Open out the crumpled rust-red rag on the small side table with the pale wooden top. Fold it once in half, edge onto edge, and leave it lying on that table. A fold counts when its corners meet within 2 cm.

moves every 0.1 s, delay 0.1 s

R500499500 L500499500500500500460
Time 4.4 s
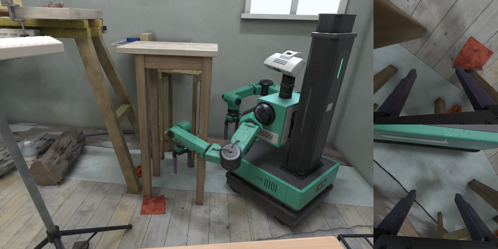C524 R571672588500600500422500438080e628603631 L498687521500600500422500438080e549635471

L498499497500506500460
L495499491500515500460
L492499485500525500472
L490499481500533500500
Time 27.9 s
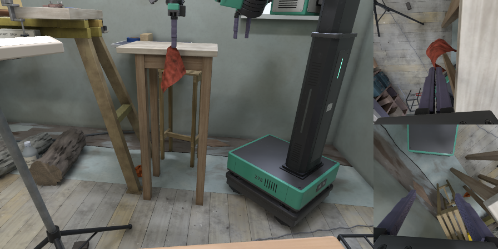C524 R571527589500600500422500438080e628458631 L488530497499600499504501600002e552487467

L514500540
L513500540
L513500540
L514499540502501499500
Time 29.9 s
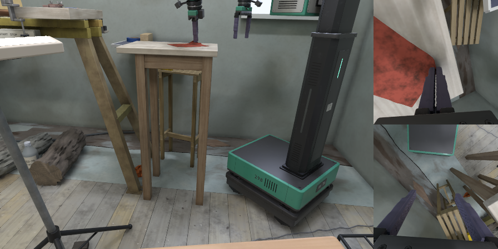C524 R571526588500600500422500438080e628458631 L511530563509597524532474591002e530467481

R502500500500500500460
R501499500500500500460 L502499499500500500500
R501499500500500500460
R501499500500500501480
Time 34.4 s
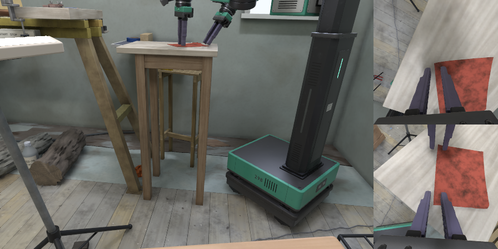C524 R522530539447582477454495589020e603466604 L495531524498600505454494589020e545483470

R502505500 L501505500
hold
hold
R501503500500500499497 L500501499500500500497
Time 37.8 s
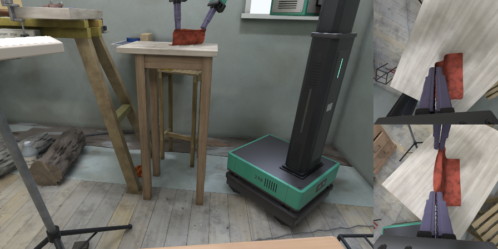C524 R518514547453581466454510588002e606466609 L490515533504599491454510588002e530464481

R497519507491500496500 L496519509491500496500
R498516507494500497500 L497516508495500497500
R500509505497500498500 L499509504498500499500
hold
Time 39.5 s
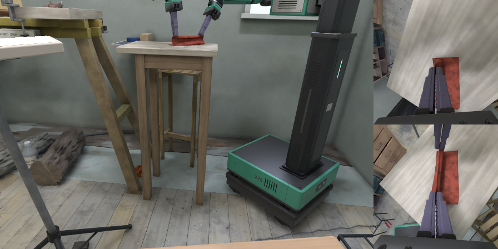C524 R516521552459579455455526586002e607475608 L488522538511597477455525586002e524453494

R493512513 L494512510500498500500e496493518
R493512513500499501500 L495512509e496496517
R495510510 L496510508e497497515
R498508508 L498508506e498499512
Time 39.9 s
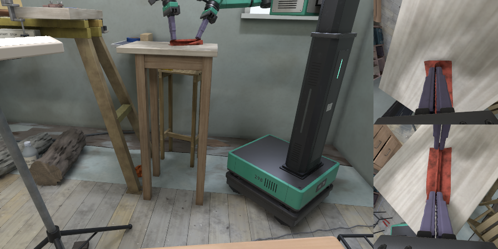C524 R513525557460579454454526585002e606477606 L485527541513597477454526585002e522450501

R500505505 L500504503
hold
hold
hold
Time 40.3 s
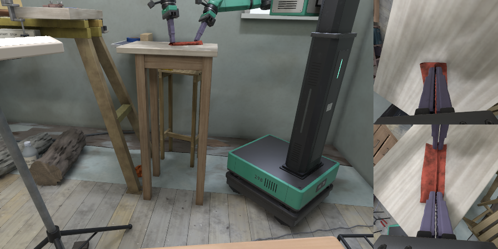C524 R511529560460579454453526584002e606479605 L484530543512597478453526585002e522450504

L501499500
hold
R501499500500500500511 L501499500500500500511
hold
hold
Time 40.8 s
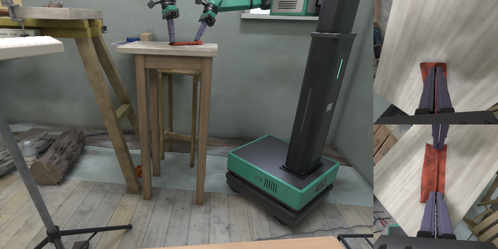C524 R511529560460579454453525585002e606479605 L484530543512597478453526585002e522450504

hold
R501498502501500501500 L501498501501500501500
R498495507503500502500 L500497504502500502500
R496494510505500503500 L499496505503500502500e500496502
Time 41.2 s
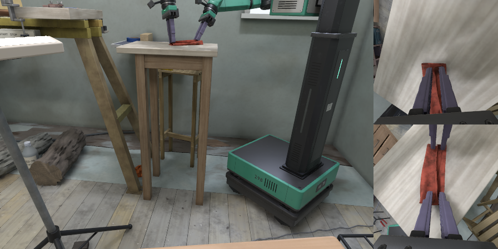C524 R511529560460579454453525585013e606478605 L484530543512597478453525585013e522450504

R496494511506500504500 L498495506503500502500e500495503
R496493512506500504500 L498495506503500502500e500496503
R496493511506500503500 L498496506503500502500
R498487510507500504500 L498496506504500502500
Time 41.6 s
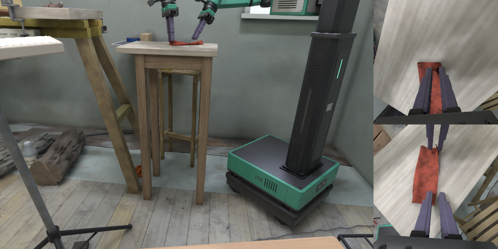C524 R509526565456580461452516586013e605476606 L482528546509598482453520586013e522448504

R502476508509500505500 L498496507504500502500
R508472506509497505500 L499495506503500502500
R514479504507492503500 L499495506503500502500
R516487502505487501500 L499493506504500502500
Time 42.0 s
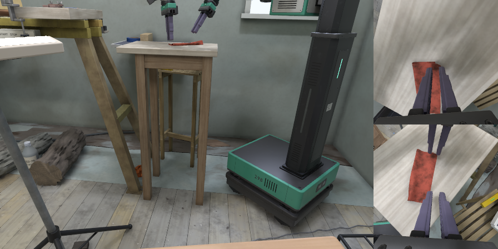C524 R508520568451582469451504587013e607469610 L481527549507599487452515587013e523448503

R515490500503483499500 L499491505505500502500
R516492500503482498500 L500486504505500503500
R518493499503482498500 L501480503506500504500
R520493499502482498500 L506475502506500504500
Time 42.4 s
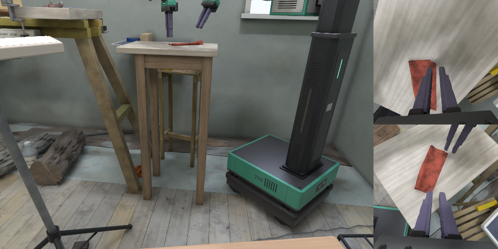C524 R514514569457583465434498575013e608468613 L480524551504600493452508587013e523448500

R521493500502482498500 L512474500504500502500
R522493500503482498500 L517475499502500501500
R522492500503482498500 L519476498
R521492500503482498500 L521477497
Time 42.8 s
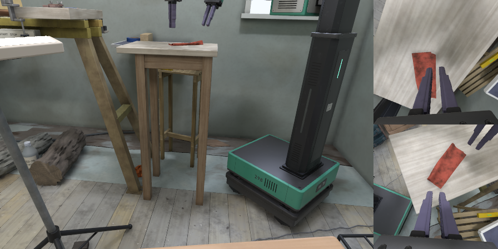C524 R523511569471586458415497552013e609467614 L484513552499600501452499588013e526448492

R521493500503483498500 L522478497
R521493500503483498500 L522478497
R522492500503482498500 L521478496
R522492500502482498500 L520479496
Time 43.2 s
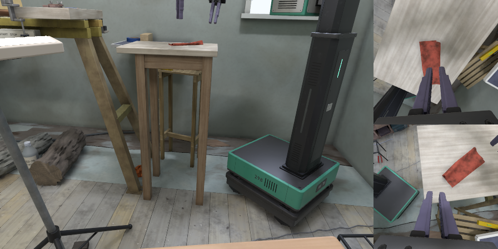C524 R531509569483588457405497531013e610465615 L491505551499600501452499588013e528450487

R521493500502482498500 L518482497
R518494501503485499500 L515486498
R515495500502489499500 L511489499
R510496500501493499500 L507493499
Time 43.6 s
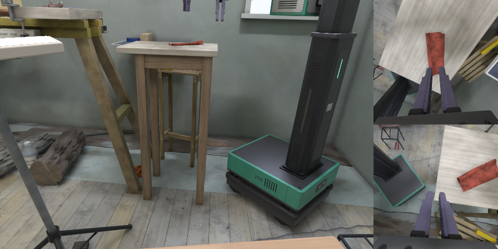C524 R540505569498591458400499503013e610463615 L499496550499600501452499588013e529451485

R505498500
R502499499500499500500 L502499499
hold
hold
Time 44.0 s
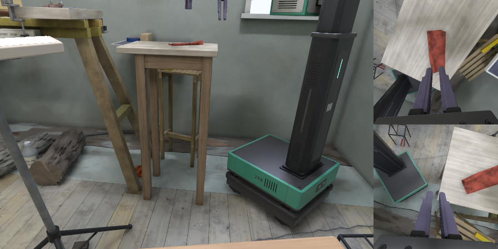C524 R542504569501591458400500496013e610463615 L501495549500600501452499588013e529451485

hold
hold
R502500500
R502500499
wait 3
L504503500500507500505
L506507501500515500500
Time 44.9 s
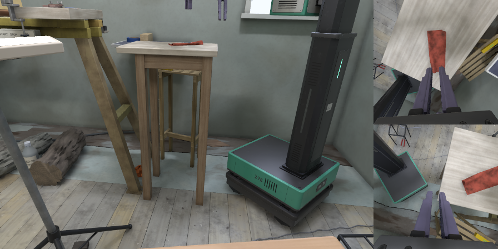C524 R542505569501591458400500496013e610463615 L501495549500600500453499588013e529451485

L508511501500522500500
L509514501500526500500
L510515501500528500500
L510515501500529501500
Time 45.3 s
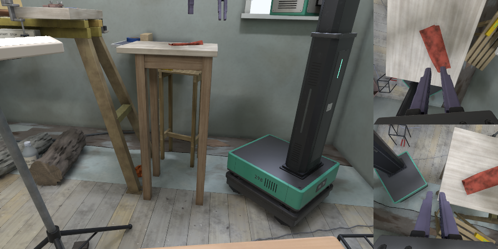C524 R542505569501591458400500496013e610463615 L504500550500600500485500599018e529454484

L510515501500529501500
L510514501500529500500
L510514501500529500500
L510515501500529500500
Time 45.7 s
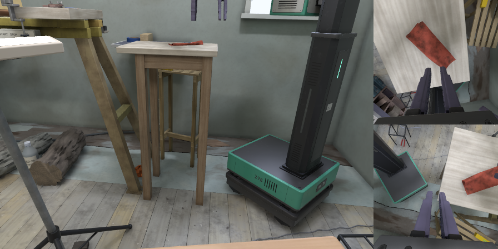C524 R542505569501591458400500496013e610463615 L507506551499600500523500597018e529459483

L510515501500529500500
L510515501500529500500
L510515501500528500500
L509514501500528500500
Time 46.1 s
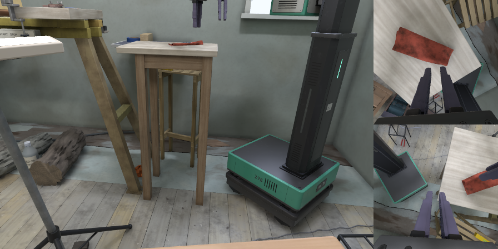C524 R542505569501591458400500496013e610463615 L511513551500600500562500579018e529463482

L508513500500525500500
L506514500500520500500e500502499
L504518501500511500500e500498499
L503521501
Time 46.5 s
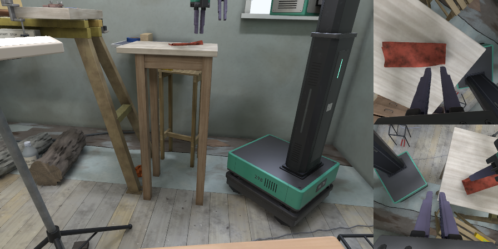C524 R542505569501591458400500496013e610463615 L514521552500600500587500550018e530466481

L501517501
L500512502
L500509502
L500508502
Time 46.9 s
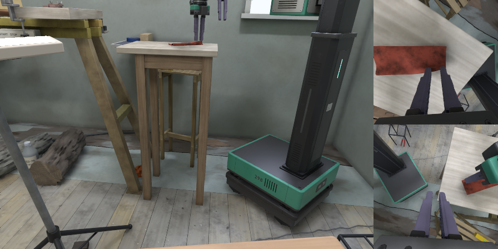C524 R542505569501591458400500496013e610463615 L514528552500600500587500549018e529464482

L500505501
L501499500
L501488500
L501477499
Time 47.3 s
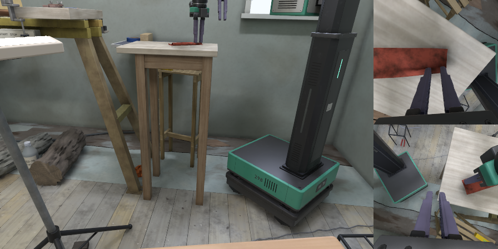C524 R542505569501591458400500496013e610463615 L514529553500600500587500549018e529462483

L499467495
L495459492
L490457487
L487459484
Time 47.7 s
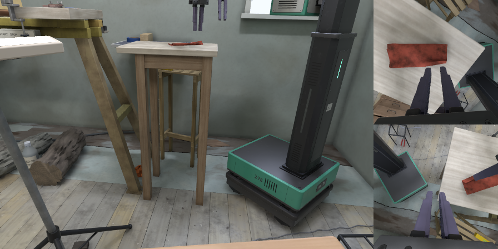C524 R542505569501591458400500496013e610463615 L512515551499600501587500549018e530465482

L485460483
L486462483
L490469486
L493478490
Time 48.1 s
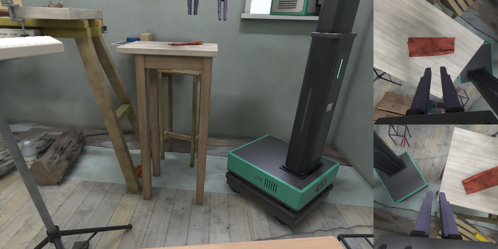C524 R542505569501591458400500496013e610463615 L505499544500600501587500549018e530465481

L497488495
hold
hold
hold
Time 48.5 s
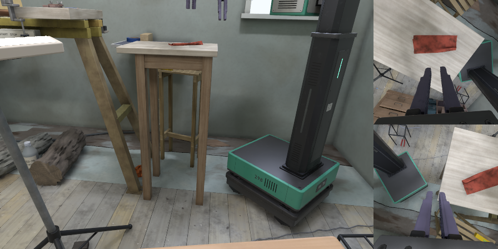C524 R542505569501591458400500496013e610463615 L504494542500600500587500549018e530463481

hold
hold
hold
hold
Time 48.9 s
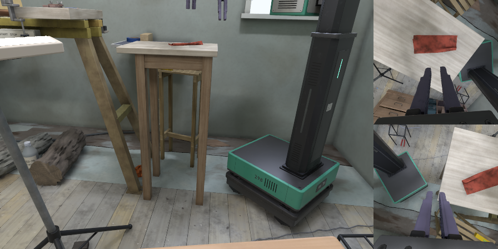C524 R542505569501591458400500496013e610463615 L504495542500600500587500549018e530463481

hold
hold
hold
hold
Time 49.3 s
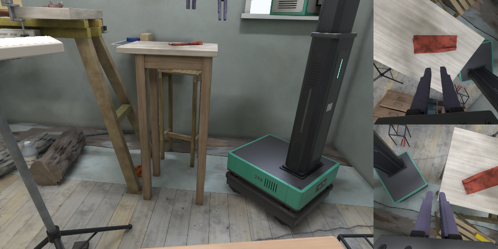C524 R542505569501591458400500496013e610463615 L504495542500600500587500549018e530463481

done
